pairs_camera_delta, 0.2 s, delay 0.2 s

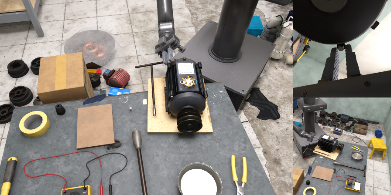R 92 -159 1034, -2 78 -62, 73 -41 -54, 15. Camera 871, -1 -62 -78

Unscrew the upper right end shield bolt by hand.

position x=-2 y=+3 z=+2 rotation rx=-0.5 ry=+27.7 rz=-22.1 grip=-7
